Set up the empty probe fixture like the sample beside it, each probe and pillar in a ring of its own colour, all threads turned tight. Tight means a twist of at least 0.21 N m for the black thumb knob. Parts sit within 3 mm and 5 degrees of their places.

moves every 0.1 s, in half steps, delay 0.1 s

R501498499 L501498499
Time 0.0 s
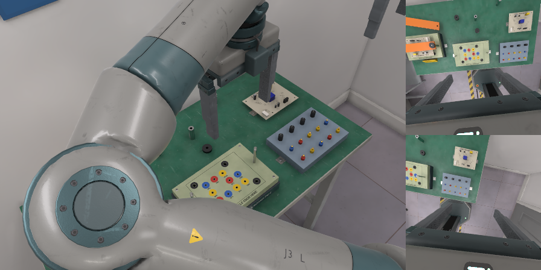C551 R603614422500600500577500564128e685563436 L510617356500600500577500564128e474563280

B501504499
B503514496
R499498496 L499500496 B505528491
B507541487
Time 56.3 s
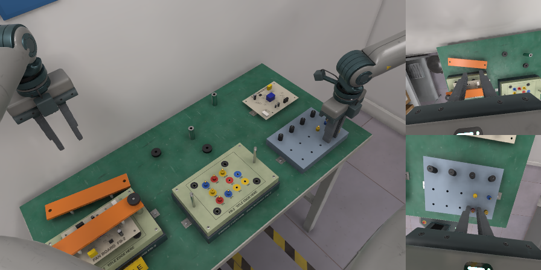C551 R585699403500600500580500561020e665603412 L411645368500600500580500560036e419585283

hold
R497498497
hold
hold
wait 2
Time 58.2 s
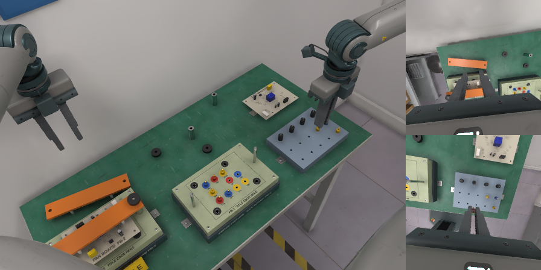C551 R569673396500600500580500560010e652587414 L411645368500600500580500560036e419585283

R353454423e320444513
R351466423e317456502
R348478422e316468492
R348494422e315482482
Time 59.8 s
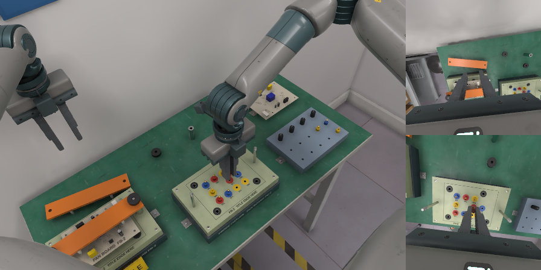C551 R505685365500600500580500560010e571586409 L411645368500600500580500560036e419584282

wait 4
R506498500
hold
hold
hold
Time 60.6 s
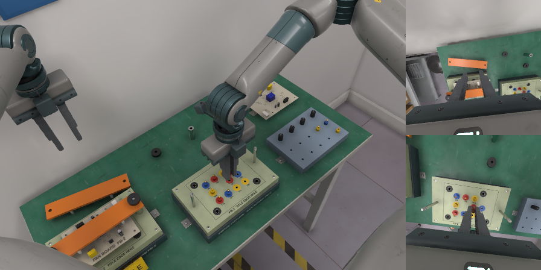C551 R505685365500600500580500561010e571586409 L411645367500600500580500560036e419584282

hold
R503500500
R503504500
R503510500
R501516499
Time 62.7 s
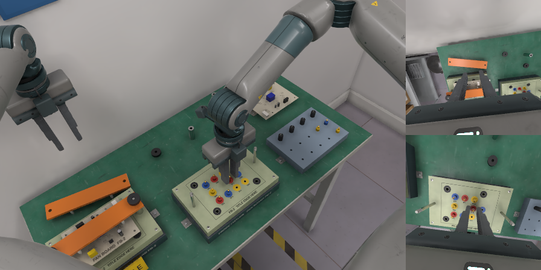C551 R506687365500600500580500560020e570588410 L411645368500600500580500560036e419585282

R570390544e601436521
R601410563e626450528
R623442578e649470535
R634468584e660492535
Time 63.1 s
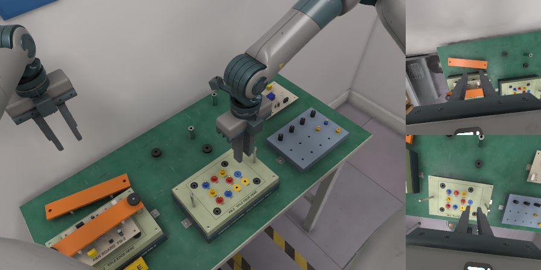C551 R517671372499600500580500561020e584578412 L411645367500600500580500560036e419584283

R638492588e664512531
R639508587e666526524
R639522587e664536516
R638532585e661544507
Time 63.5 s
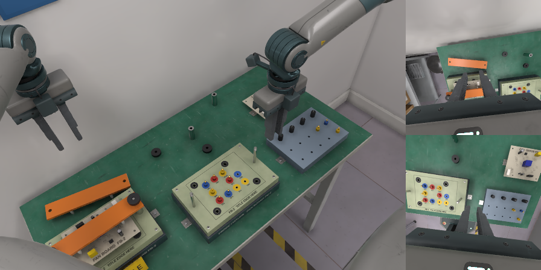C551 R539670387499600500580501561020e612577418 L411645368500600500580500560036e419584282

R635542585e656552498
R631552584e648556490
R628564581e637564483
R621574576e624564479
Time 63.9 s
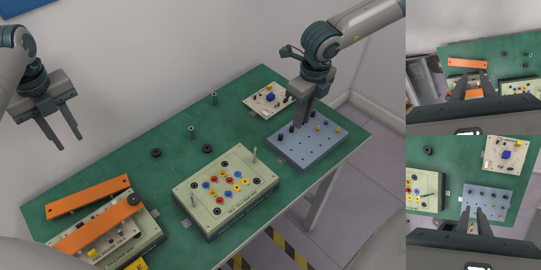C551 R561677401499600499580501561020e639585418 L411645368500600500580500560036e419584282

R601584563
R576588547
R544586527
R521576514
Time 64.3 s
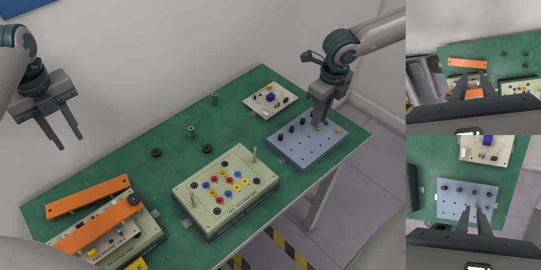C551 R577691411499600499580501561020e657596414 L411644368500600500580500560036e419585283

R506550503
R501526499
hold
hold
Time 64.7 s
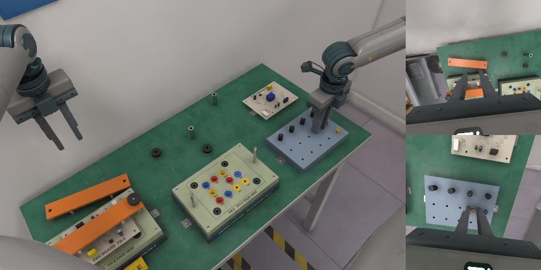C551 R578699412500600500580500561020e658601415 L411645368500600500580500560036e419585283

hold
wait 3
R497498497
hold
R497498497
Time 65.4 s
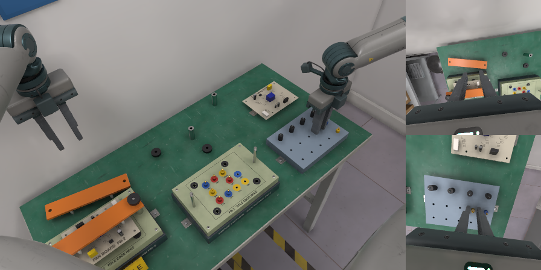C551 R578699412500600500580500561020e658601415 L411645368500600500580500560036e419585283

hold
hold
hold
R501498499500500500480
hold
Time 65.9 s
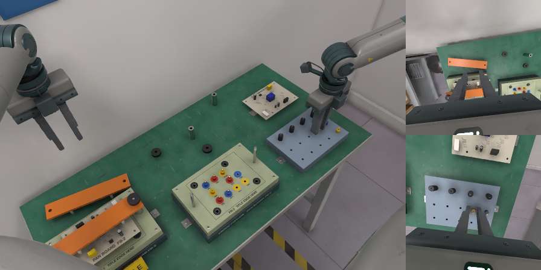C551 R578699412500600500580500561020e657601415 L411645368500600500580500560036e419585283

hold
hold
R500482497
R500454497e502474496
R488422490
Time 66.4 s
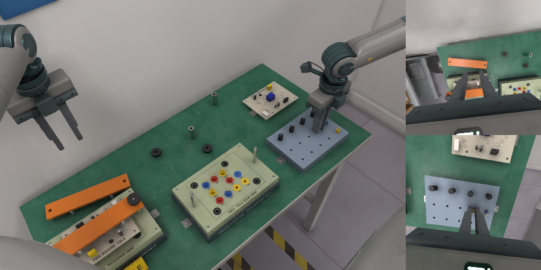C551 R578699412500600500580500560010e658601415 L411645368500600500580500560036e419585283

R469396472
R441394451
R417404433e410434517
R397426418e379434522
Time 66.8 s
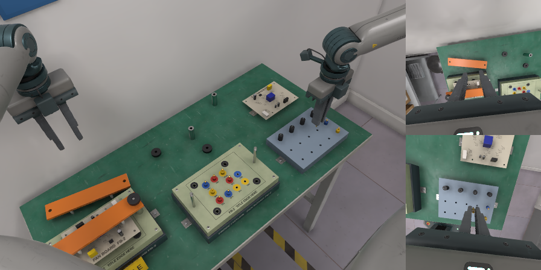C551 R574685409499600500580500560010e655594415 L411644368500600500580500560036e419584283

R388444407e359440521
R384458403e349450516
R383468401e342458509
R380476401e337466500
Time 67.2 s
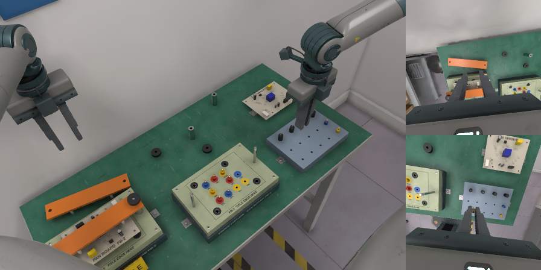C551 R556674395500600500580499560010e634583418 L411645368500600500580500560036e419584283

R378484400e335474491
R378494400e332482483
R378502400e333492474
R380512401e337502467
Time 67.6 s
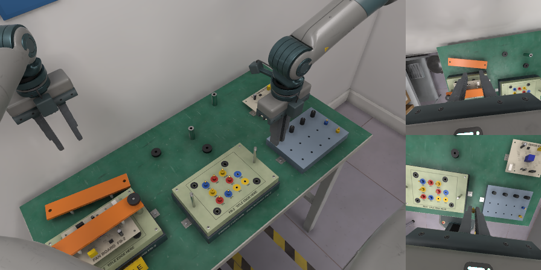C551 R536671379501600500580499560010e607577417 L411645368500600500580500560036e419585283

R383524404e342514460
R399540416
R424554434
R451558458
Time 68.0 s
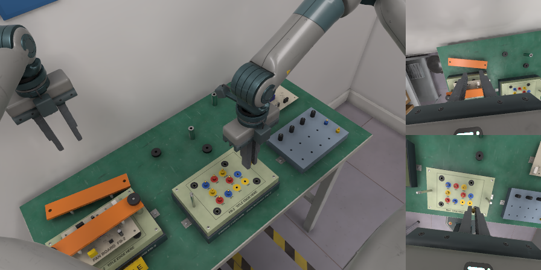C551 R516675364501600500580499560010e580578411 L411645367500600500580500560036e419584282

R477554478
R492540491
R500524497
hold
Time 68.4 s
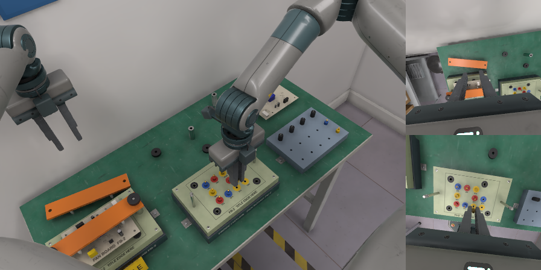C551 R510684359500600500580500560010e571584409 L411645368500600500580500560036e419584283

hold
hold
hold
hold
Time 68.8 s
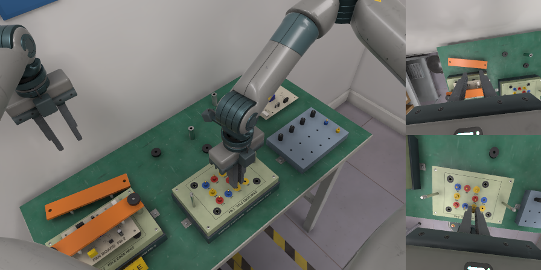C551 R510685359500600500580500561010e570585409 L411645367500600500580500560036e419584282

hold
R506498500
hold
R506498500
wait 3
R503500500
R503502500
R501508499
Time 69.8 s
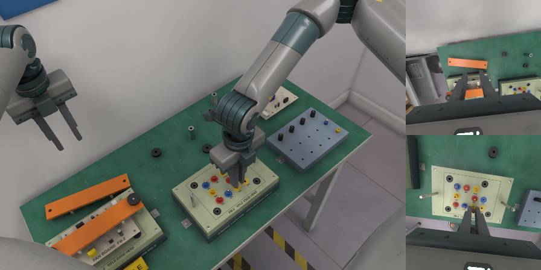C551 R510685359500600500580500561010e571585409 L411645367500600500580500560036e419584282

R501516499
R501524499
R503530500
R503526500
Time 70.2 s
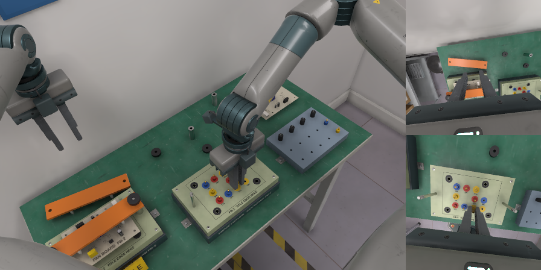C551 R510688359500600500580500561010e570587409 L411645367500600500580500560036e419584282

R503518500e493510498
hold
hold
hold
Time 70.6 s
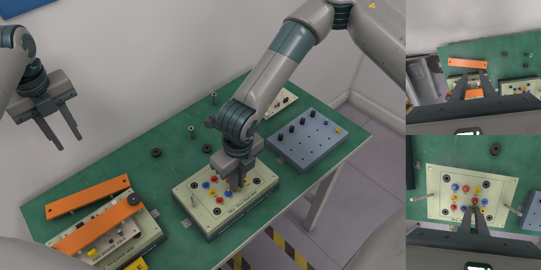C551 R510691359500600500580500561010e569589409 L411645368500600500580500560036e419584282

R504500499500500500510
hold
R503498500
hold
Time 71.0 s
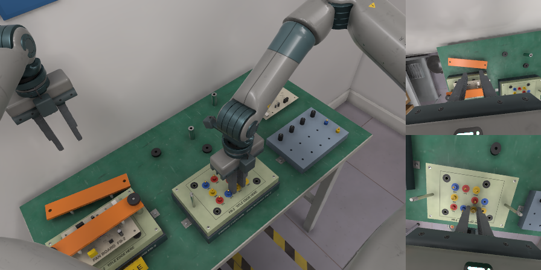C551 R510691359500600500580500561020e569589409 L411645368500600500580500560036e419585283

R501494499
R501478499
R507458502
R532432523
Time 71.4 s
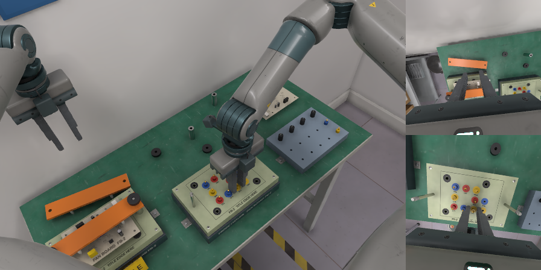C551 R510690359500600500580500561020e569588409 L411645368500600500580500560036e419585283

R564418547
R597426574e631456537
R619444589e661466543
R631466599e671486539
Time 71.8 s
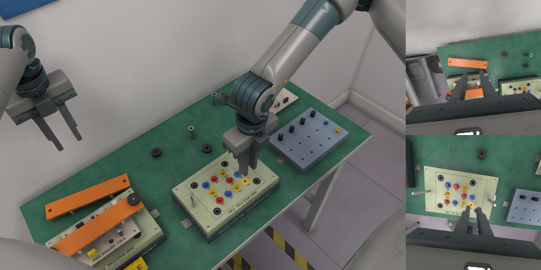C551 R520678367500600500580500561020e582581412 L411645367500600500580500560036e419584283

R634480602e678502532
R634490602e682514524
R634498602e679524512
R634504602e678530502
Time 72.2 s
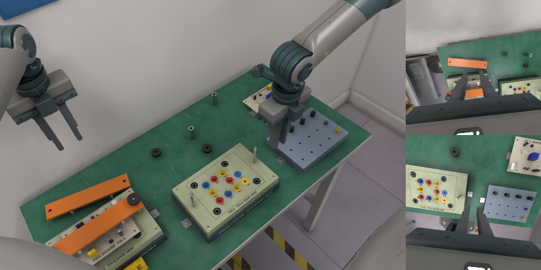C551 R541675384499600500580501561020e611579418 L411645368500600500580500560036e419585282

R634512602501500499500e674540492
R634520602e666542480
R633530601e657550473
R630544598e646556467
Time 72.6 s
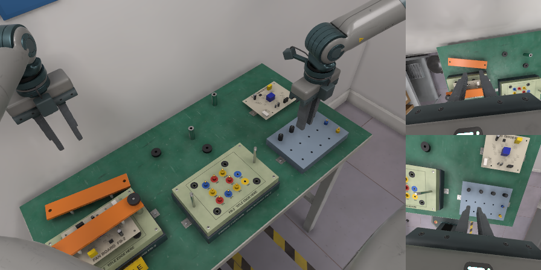C551 R563677401499600499579501561020e641585417 L411645368500600500580500560036e419585282

R622556595e623560466
R603574577e589558473
R574586557e552554485
R544586533e517544498
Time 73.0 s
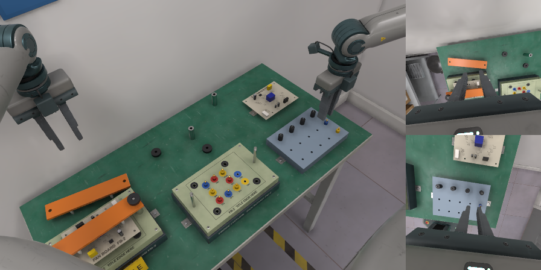C551 R582687415499600499580501561020e663595411 L411644368500600500580500560036e419585283

R519576515e503542506
R507550505
R501526499
hold
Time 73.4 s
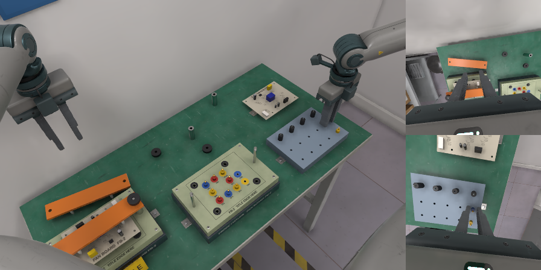C551 R586699418500600500579500561020e666602411 L411645368500600500580500560036e419584283

hold
hold
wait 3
R497498497
hold
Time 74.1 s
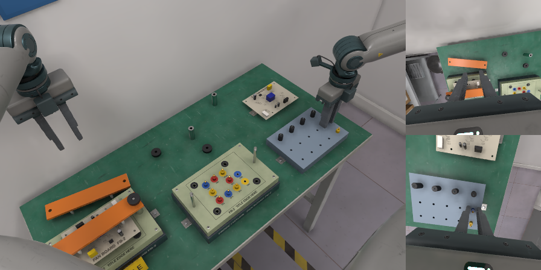C551 R586699418500600500580500561020e666602411 L411645368500600500580500560036e419584283

hold
hold
hold
R501498499500500500480
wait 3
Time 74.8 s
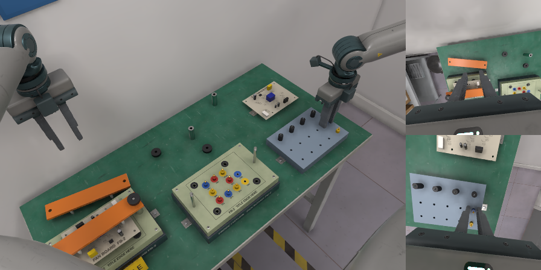C551 R586699418500600500580500561020e666602411 L411645368500600500580500560036e419584283

hold
hold
R500482497
R500454497
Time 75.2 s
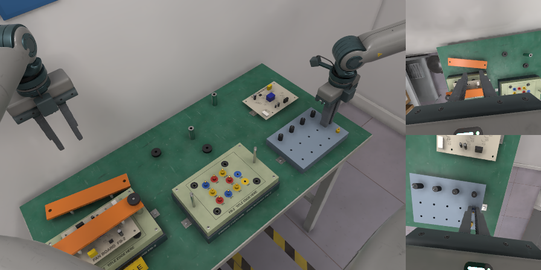C551 R586699418500600500580500561010e666602411 L411645368500600500580500560036e419584283

R489416491
R471382477e486448499
R441368459e456432511
R412374439e420422522
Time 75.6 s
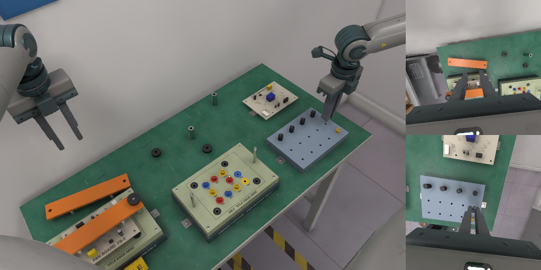C551 R584689417499600500580500560010e667599410 L411645368500600500580500560036e419584283

R390392424e388422529
R375412414e363424531
R365430406e347428526
R360446403e336436520
